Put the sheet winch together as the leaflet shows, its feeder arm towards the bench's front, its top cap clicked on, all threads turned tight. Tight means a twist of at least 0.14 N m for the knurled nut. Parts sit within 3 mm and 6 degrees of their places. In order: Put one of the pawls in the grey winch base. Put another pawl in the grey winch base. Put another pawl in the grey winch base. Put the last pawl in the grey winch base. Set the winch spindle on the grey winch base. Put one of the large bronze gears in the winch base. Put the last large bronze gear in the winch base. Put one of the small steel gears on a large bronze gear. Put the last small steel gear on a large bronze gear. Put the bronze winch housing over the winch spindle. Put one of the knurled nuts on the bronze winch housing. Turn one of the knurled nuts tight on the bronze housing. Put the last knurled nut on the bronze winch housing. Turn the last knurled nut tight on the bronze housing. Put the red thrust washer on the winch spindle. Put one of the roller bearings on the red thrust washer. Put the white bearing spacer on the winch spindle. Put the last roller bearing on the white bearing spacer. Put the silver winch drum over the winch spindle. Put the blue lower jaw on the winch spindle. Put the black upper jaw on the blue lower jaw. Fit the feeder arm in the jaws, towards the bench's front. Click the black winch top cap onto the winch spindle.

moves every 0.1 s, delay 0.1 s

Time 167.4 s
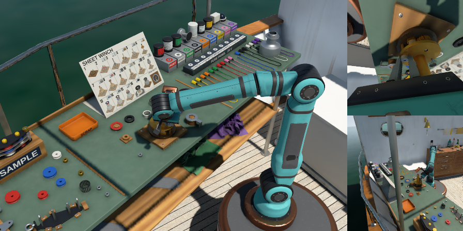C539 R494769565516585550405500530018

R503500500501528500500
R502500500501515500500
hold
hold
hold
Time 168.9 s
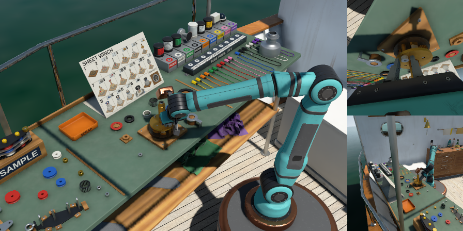C539 R494770565479585548409501458028

R500498498500453502500
R500498498500457502500
R500498499499459501500
R500498499499461501500
R500498499499463501500
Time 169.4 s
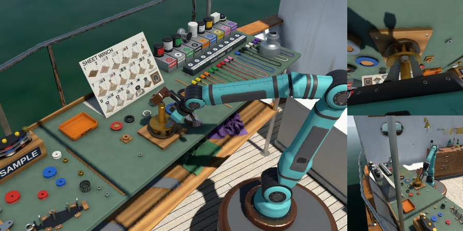C539 R493770564453585523457501410028

R500498498500463501500
R500498498500463501500
R500499498500462500500
R501499498500460500500
R501499497500457500500
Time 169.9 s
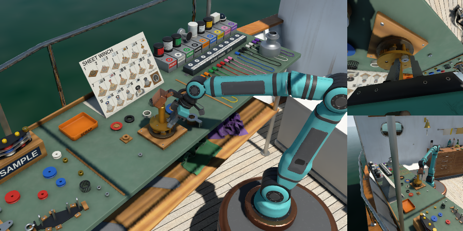C539 R493770564448585494512500401028

R501499497500456500500
R501499498500461500500
R501500498500470500500
R502500499499482500500
R502499499499495500472
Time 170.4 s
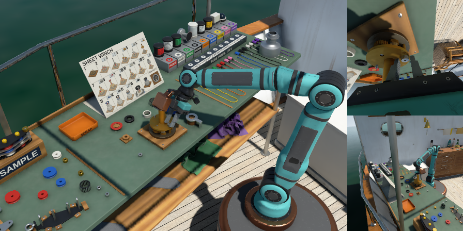C539 R493770563459585467564501423028

R502499500500509500500
R501499500500522500500
R500499501500534500500
R500499501500542500500
R501499501500544500500
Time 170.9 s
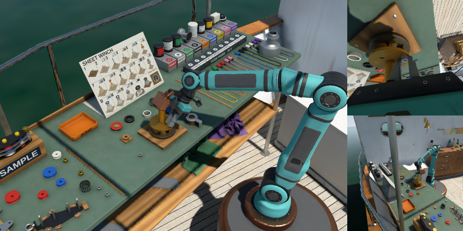C539 R493770563452585477543500410017

R501499501500542500500
R501499501500539500500
R501499501500537500500
R501499501500537500500
R501499501500537500500
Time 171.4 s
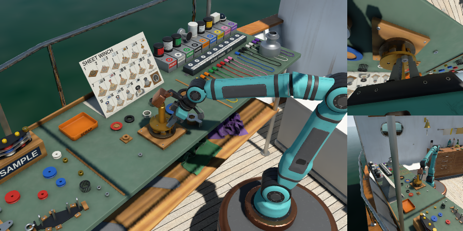C539 R493770564448585509483500402017

R501499501500538500500
R502499501500538500500
R502499501500541501500
R502499501500544501500
R502499501500548500500
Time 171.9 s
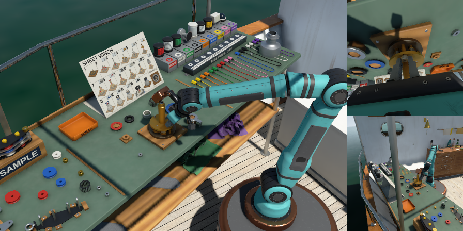C539 R493770565462585537430500428017

R503499501500550500500
R503499501500552500500
R503499501501553500500
R503499501501553500500
R503499500501553500500
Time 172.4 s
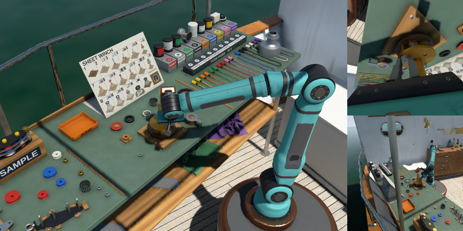C539 R494770565499585552400500498017

R503499500501549500500
R503499500501541500500
R503499500501528500500
R502499500501515500500
hold
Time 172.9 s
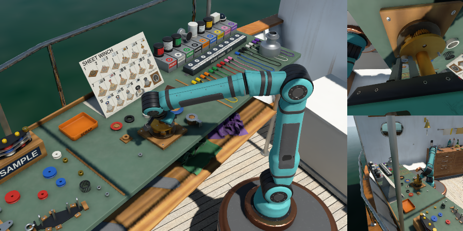C539 R495770565530585543418500557017

hold
hold
R502499500500491500511
R501499500500481500500
R501498501500466500500
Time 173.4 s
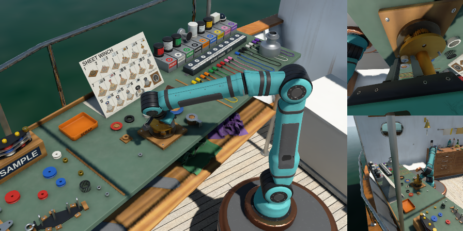C539 R495770565529585544416500555028

R500498501500456500500
R499498500500449501500
R499499499500447501500
R499499499500446501500
R499499499500447501500
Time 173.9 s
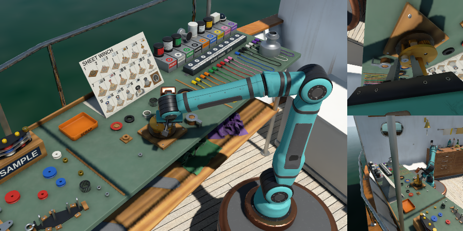C539 R494770565495585553401501489028

R499498499500448501500
R499498499500450501500
R500498499500453501500
R500498498499457502500
R500498498499460502500
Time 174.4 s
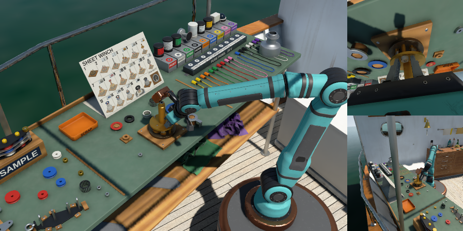C539 R493770565461585535436501423028

R500498498499461501500
R500498499500462501500
R500498498500463501500
R500499498500463501500
R501499498500462500500
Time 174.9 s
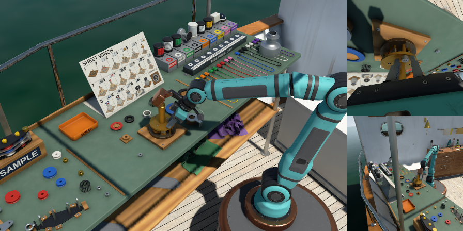C539 R493770564447585506489500401028

R501499498500460500500
R501499498500457500500
R501499498500456500500
R501499498499461500500
R501499498499470500500
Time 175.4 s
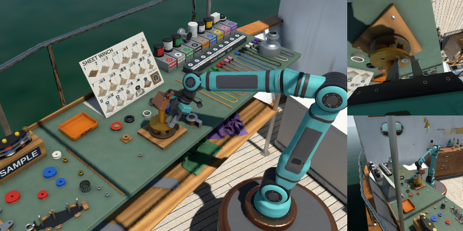C539 R493770564454585474550501413028

R502499498499482500500
R501499499500495500472
R501499500500509499500
R501499500500522499500
R500499501500534500500
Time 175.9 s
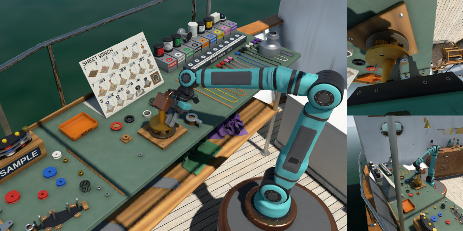C539 R493770563458585467562500421018

R501499501500542500500
R501499501500543500500
R501499501500541500500
R501499501500539500500
R501499501500538500500
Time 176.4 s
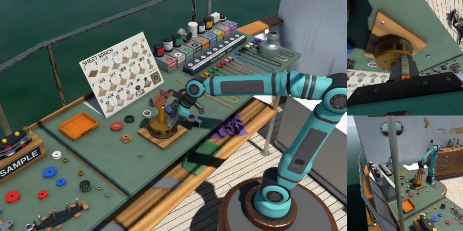C539 R493770564447585497506500400018

R501499501500537500500
R501499501500537500500
R502499501500537500500
R502499501500538500500
R502499501500541500500
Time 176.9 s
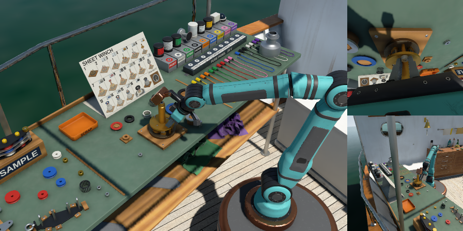C539 R493770564454585526450500413018

R502499501500544500500
R503499501500548500500
R503499501500550500500
R503499501500552500500
R503499501501553500500
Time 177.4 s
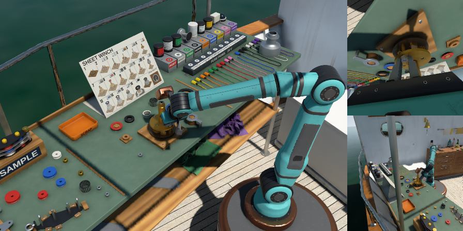C539 R494770565482585549406500466018

R503499500501553500500
R503499500501553500500
R503499500500549500500
R503499500500541500500
R502499500500528500500
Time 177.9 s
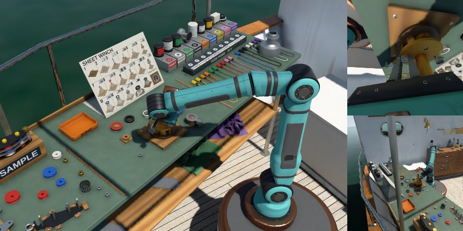C539 R495770565523585547410500543018

R502499500501515500500
hold
hold
R502499500500500500500
hold
R501499500500496500510
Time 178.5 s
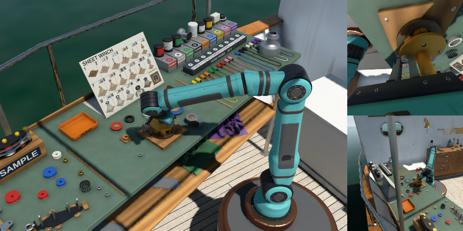C539 R495770565532585543419500559018

R501499500500487500500
R501499500500475500500
R500499500500462500500
R500498500500453501500
R499499500500448501500
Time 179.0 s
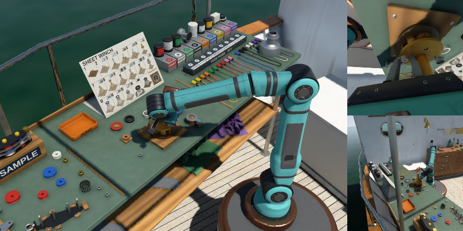C539 R494770565517585550405501531028

R500498500500446501500
R499499499500446501500
R499498499500447501500
R499499498500449501500
R499498498500451501500
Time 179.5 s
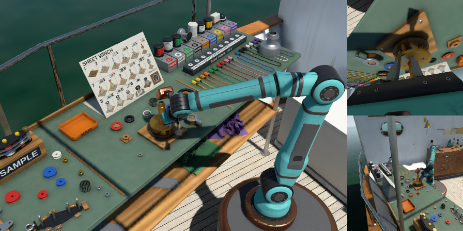C539 R494770565476585547412501452028

R500498499499455501500
R500498499499458501500
R500498499499460501500
R500498498500462501500
R500498498500463501500
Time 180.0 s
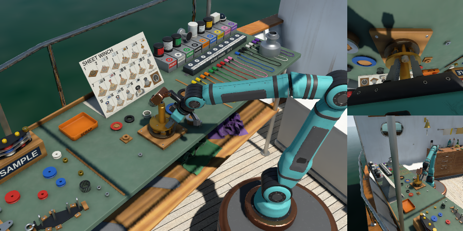C539 R493770564452585521461500408028

R500499498500463501500
R501499498500463501500
R501499498500462500500
R501498498500459500500
R501499498499455500500
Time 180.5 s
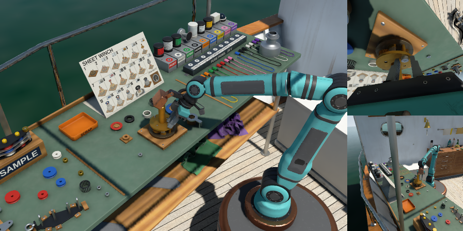C539 R493770564448585492516501401028

R501499498499457500500
R501499498499463500500
R501499498500475500500
R502499499500487500472
R502499499500502500500
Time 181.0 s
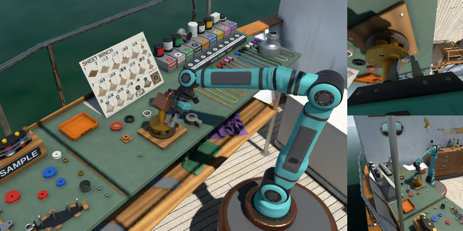C539 R493770563459585466564500423028

R502499500500514499500
R501500501500527499500
R501500501500538499500
R501500501500544500500
R501500501500543500500
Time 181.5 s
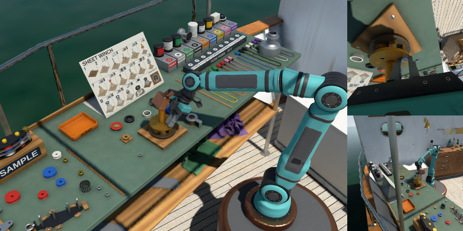C539 R493770563451585480538500408017

R501499501500540500500
R501499501500538500500
R501499501500537500500
R502499501500537500500
R502499501500537501500
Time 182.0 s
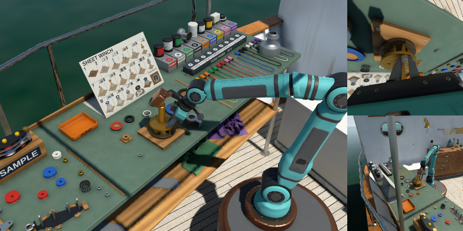C539 R493770564449585512478500402017

R502499501500538501500
R502499501500540501500
R502500501500543500500
R502500501500546500500
R503500501500549500500
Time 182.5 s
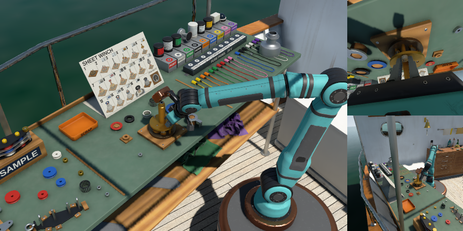C539 R493770565464585539426500432017

R503500501500551500500
R503500501500552500500
R503500501500553500500
R503500500500553500500
R503500500501553500500
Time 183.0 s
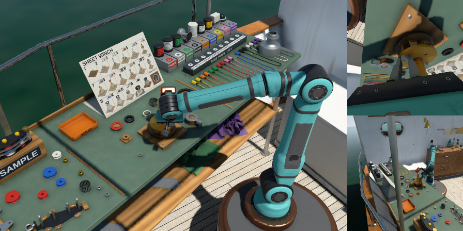C539 R494770565503585552400500504017

R503500500501546500500
R503500500501537500500
R502499500501523500500
hold
hold
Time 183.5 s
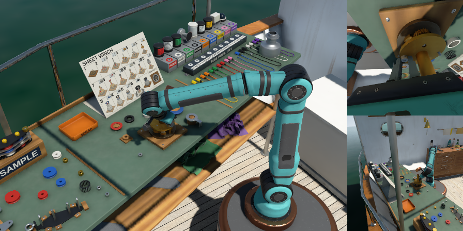C539 R495770565531585543419500558017

hold
R502499500500491500511
R501499500500481500500
R501499501500466500500
R500499500500456501500
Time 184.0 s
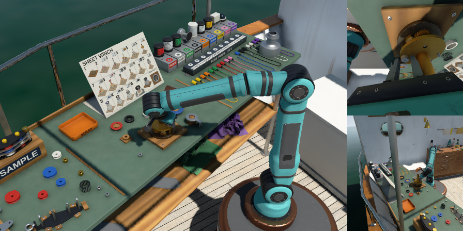C539 R495770565528585545414501551028

R500499500500449501500
R499498499500447501500
R498498500500446501500
R498498499500446501500
R499498499500448501500
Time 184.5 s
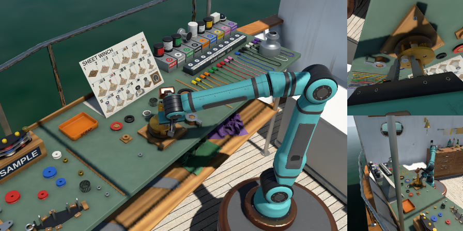C539 R494770565487585551404501473028

R500498498500450501500
R500498499500454501500
R500498499499457501500
R500498498499459501500
R500498498499461501500
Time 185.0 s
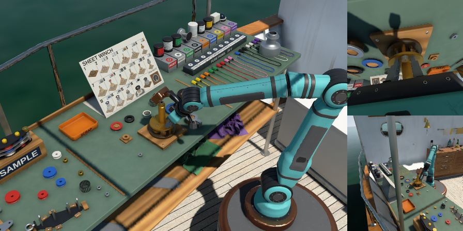C539 R493770565457585529446501416028

R500498498500462501500
R500498498500463501500
R500499498500463501500
R501499498499463501500
R501499498500461500500
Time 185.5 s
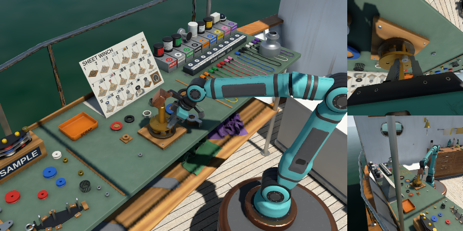C539 R493770564447585500500500400028

R501499498500457500500
R501499498500455500500
R501499498499460500500
R501499498499470500500
R502499498500483500500
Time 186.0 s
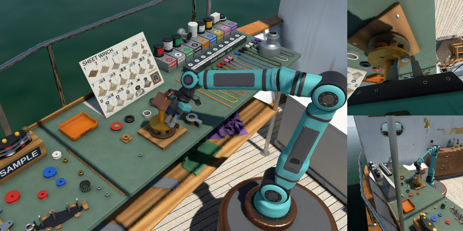C539 R493770563457585469558500419028

R502499499500495500472
R501499500500509500500
R501500500500521499500
R500500501500534499500
R500500501500542500500
